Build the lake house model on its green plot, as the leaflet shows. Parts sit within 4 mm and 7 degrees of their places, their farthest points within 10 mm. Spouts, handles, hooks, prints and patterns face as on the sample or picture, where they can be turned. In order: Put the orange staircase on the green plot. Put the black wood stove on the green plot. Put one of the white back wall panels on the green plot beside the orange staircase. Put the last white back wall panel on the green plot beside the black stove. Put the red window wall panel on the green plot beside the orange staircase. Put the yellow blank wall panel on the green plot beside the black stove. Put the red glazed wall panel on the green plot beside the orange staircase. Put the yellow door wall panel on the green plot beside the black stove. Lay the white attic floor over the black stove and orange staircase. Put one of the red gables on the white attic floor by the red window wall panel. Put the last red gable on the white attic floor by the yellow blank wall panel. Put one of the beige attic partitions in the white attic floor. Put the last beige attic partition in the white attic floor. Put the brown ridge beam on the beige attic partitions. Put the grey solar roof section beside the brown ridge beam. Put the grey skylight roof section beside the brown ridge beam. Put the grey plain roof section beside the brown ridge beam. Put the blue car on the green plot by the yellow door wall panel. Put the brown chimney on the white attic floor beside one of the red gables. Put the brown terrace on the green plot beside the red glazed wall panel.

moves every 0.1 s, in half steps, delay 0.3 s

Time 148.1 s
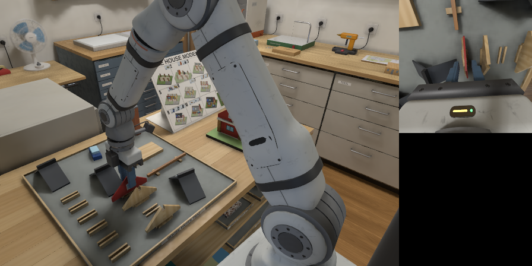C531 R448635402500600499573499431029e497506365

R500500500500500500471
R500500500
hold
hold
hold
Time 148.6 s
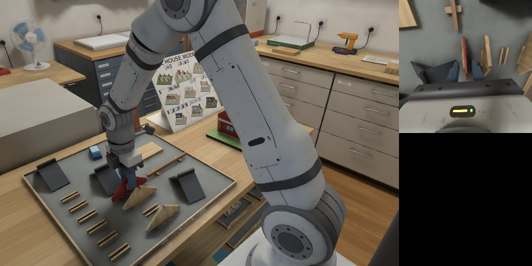C531 R448635402500600499573499431022e497507365

hold
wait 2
R502478500
R506456506500498500500
R521436529500490500500
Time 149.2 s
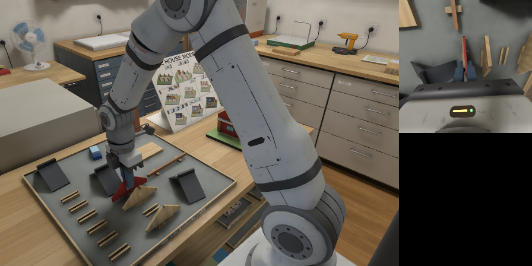C531 R448635402500600499573500431007e497507365

R537432556500480500500
R550440578500472500500
R556452587500470498500
R560460589500468498500
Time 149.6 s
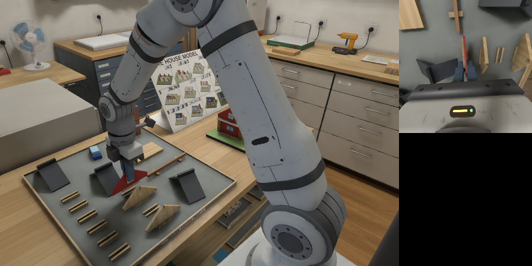C531 R451626405500600499576500435007e504503364

R562462591500468498500
R564464589500468500500
R566464589502468500500
R566466587502468500500
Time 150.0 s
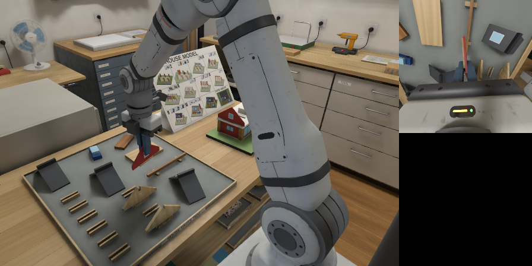C531 R462616423500600499588499452007e511501368

R568468587502466500500
R570470585500466498500
R572472585500466498500
R574472585500466500500
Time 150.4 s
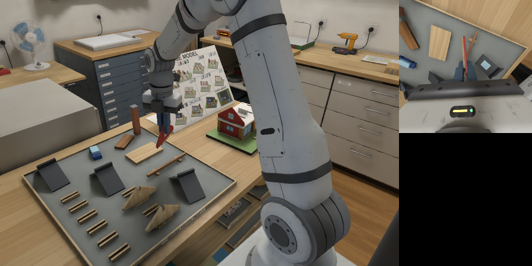C531 R474610439500600499596500471007e516502373

R576476584500466500500
R578476582502466500500
R578480580502466498500
R580480580502466498500
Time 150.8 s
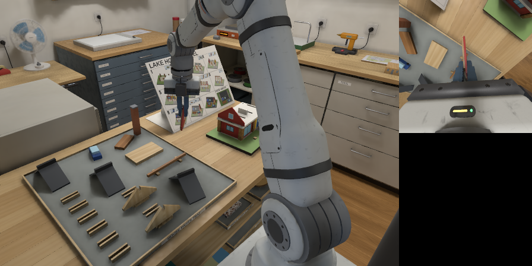C531 R488604456500600498600500494007e521504380

R582484580500466500500
R585486578500466500500
R587488574500466500500
R587488572502466500500
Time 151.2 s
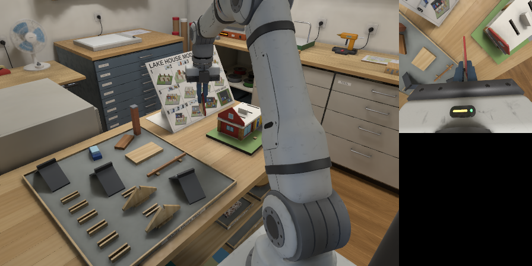C531 R506599475500600499598500521007e529510392

R589492572502466500500
R591494570502466498500
R593498568500466498500
R593502566500466500500
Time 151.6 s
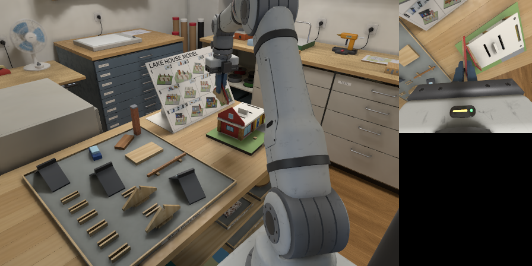C531 R524597490499600499590501544007e536518402

R593510564500468500500
R587526560500470500500
R578542554500472498500
R556564541502480500500
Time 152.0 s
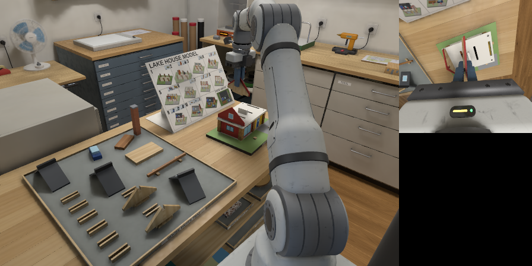C531 R540596502500600499579501562007e542528411

R535576524502488500500
R514564509
R504544502
R500522500
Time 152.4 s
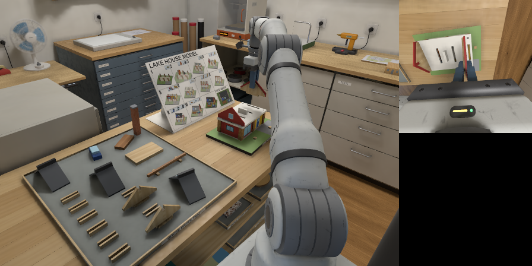C531 R557607514500600499565501576007e550547422

hold
hold
hold
R500500500
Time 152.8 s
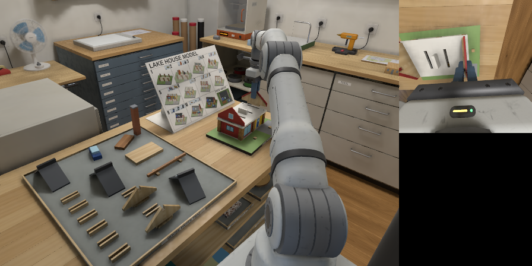C531 R558615514500600499564501577007e550548422

R500504500
R500508500
R500510498
R500508498
R500504500
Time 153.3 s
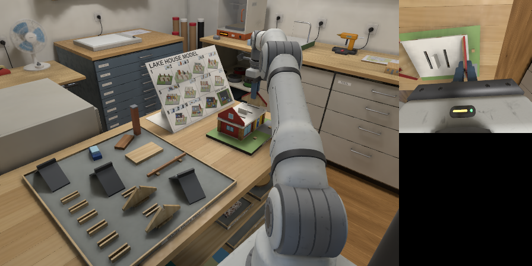C531 R558615514500600499564501577007e550549422

R500504500
R500508500
R500508500
R500510500
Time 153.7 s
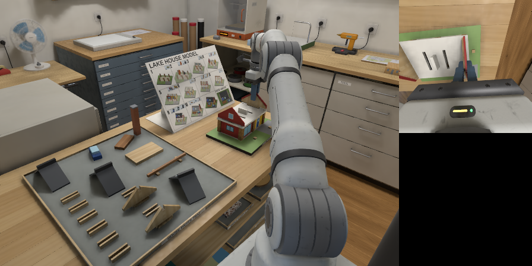C531 R558617514500600499564501577007e550549423

R500512500
R500512500
R500512500
hold
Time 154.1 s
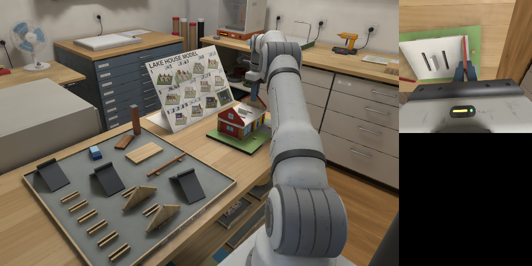C531 R558618514500600499564501577007e550549423

hold
R500504500
R500498500500500500511
hold
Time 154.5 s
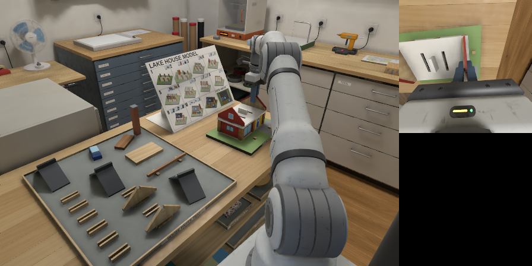C531 R558619514500600499564500577007e550549423

hold
hold
hold
hold
R500480500
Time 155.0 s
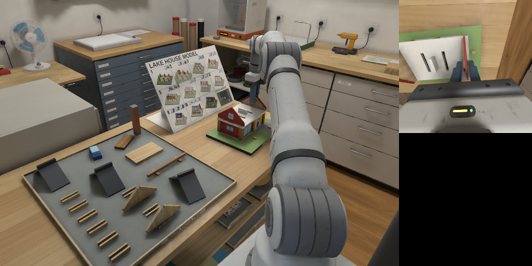C531 R558619514500600499564500577018e550549423

R500458498
R498434494500498500500
R491428482500494500500
R472442455500484500500
R455462424500476500500
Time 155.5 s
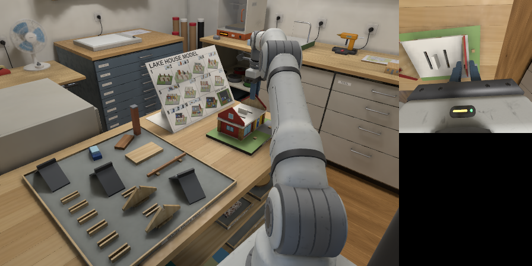C531 R558612514500600499564500577018e550547422

R444482403498472500500
R443494399498470500503
R442502401500470500500
R442502401500470500500
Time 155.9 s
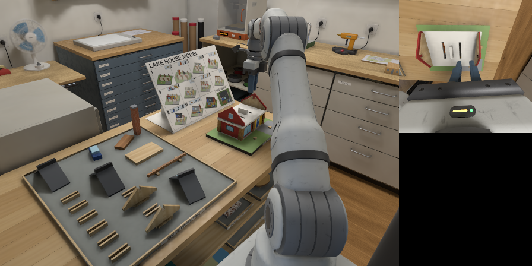C531 R550603501500600499552500586018e546527410

R443502399498470500500
R442504401498468500500
R442506401498468500500
R442506401500470500500
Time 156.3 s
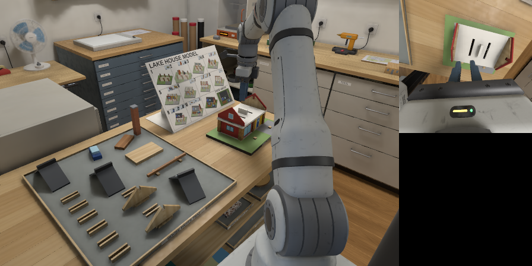C531 R540603483501600500535500594021e542514398

R442508401500470500503
R442508401498470502500
R444510401498470502500
R444510403498470500500
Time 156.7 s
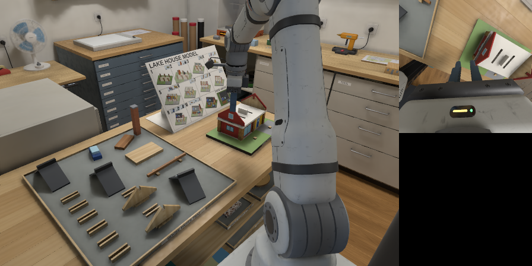C531 R528605463501600500514500599021e537503383

R442512403500470500500
R442512403500470500500
R442514401498470500500
R442514401498470500503
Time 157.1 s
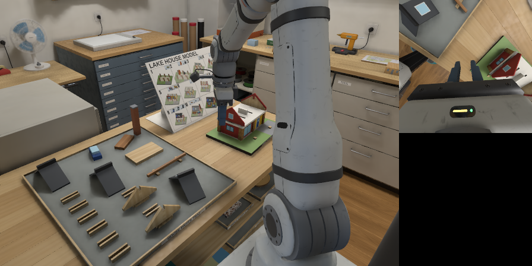C531 R515607440501600500490500599024e534496367

R442516403498470502500
R444516403500470502500
R444518403500470502500
R442518401498470500500
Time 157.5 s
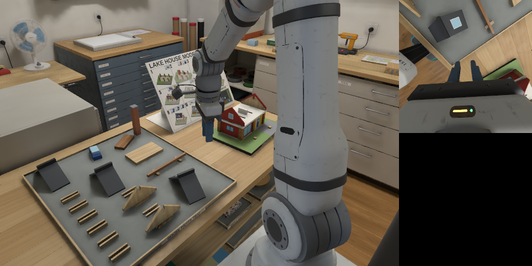C531 R503610420501600500469501595026e532492355

R442520401498470500500
R442520403498470500500
R442522403498470502500
R442524405498470502503
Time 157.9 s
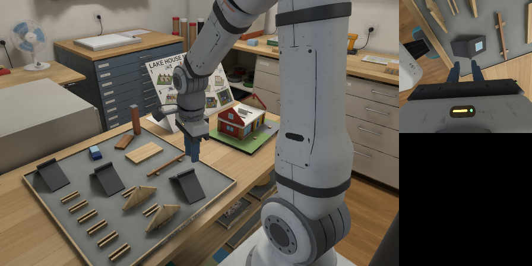C531 R492614401501600500449501586027e531491347

R448534414500474502500
R455542426500478500500
R470542451498484500500
R483534475
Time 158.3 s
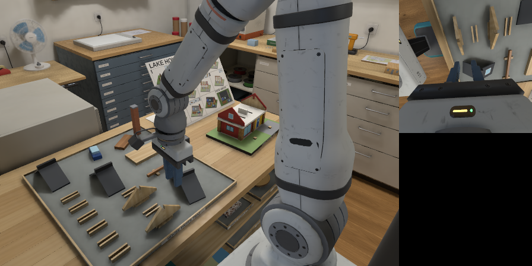C531 R481619382501600500433501574030e528491343

R494520494
R498508500500500502500
hold
hold
